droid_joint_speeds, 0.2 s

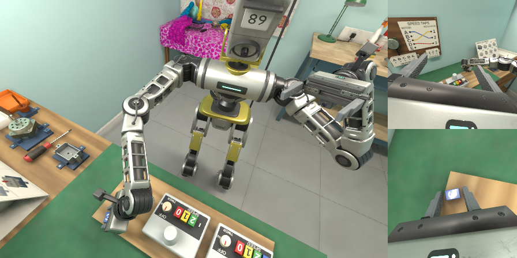R joints 87 16 -103 48 -118 89 110, 624 -277 31, 16 -58 -80, -96 -27 0, 45. L joints 65 49 4 139 -99 83 19, 350 171 445, 77 -63 -7, -62 -74 -25, 110. Torso joints 324. Base. Camera 711 -8 678, -65 -13 -75, -28 96 8

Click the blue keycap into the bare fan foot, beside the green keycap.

[0.00, 0.00, 0.00, 0.00, 0.00, 0.00, 0.00, 0.95, 0.00, 0.00, 0.00, 0.00, 0.00, 0.00, 0.00, 0.00, 0.000, 0.000, 0.000, 0.00]
